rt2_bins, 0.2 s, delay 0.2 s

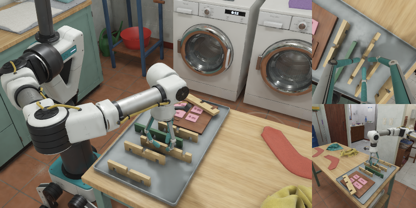R 548 -61 54, 0 0 -100, -3 -100 0, 29, tips 0 -21 199, 18 10 199, -18 10 199. Base. Camera 902 -744 857, -38 68 -62, 89 46 -4

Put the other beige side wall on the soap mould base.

0 128 128 122 128 128 128 212 128 128 128 128 128 128 128 128 128 128 128 128
